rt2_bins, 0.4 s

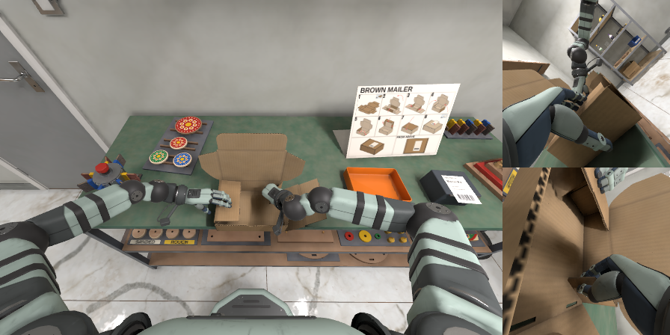R 479 -79 826, 33 -22 -92, 69 72 8, 0, tips 9 35 103, 17 43 105, 4 46 105, -11 48 102. L 422 115 859, -1 -54 -84, -4 84 -54, 79, tips 13 4 105, 18 -87 105, 5 -87 105, -10 -84 102. Base. Head 0 52. Camera 119 1 1471, 62 0 -79, 0 -100 0

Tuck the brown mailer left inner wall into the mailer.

0 128 128 128 128 128 128 255 128 128 128 128 128 128 128 128 128 128 128 128 145 121 122 90 122 119 76 128 118 128 128 125 127 128 124 127 128 126 128 128 128 128 128 128
